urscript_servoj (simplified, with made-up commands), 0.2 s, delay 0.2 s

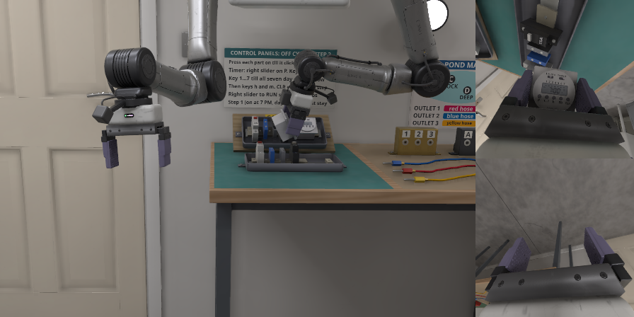R joints 18 -8 9 89 -4 -101 170, 515 -218 140, 8 9 -99, 5 -100 -9, 94. L joints -24 25 -72 130 -2 -87 1, -18 10 133, -15 -26 -95, 92 31 -24, 71. Torso joints 761. Base. Camera 1403 165 377, -95 -20 -24, -21 98 2
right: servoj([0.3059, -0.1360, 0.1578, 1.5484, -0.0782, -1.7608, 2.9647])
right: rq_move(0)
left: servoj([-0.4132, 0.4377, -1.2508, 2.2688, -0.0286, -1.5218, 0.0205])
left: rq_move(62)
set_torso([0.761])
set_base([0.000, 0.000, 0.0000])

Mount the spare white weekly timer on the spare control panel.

left: servoj([-0.5780, 0.4251, -1.0430, 2.2780, 0.1469, -1.5874, 0.3117])
left: rq_move(89)
set_base([0.000, 0.000, 0.0003])
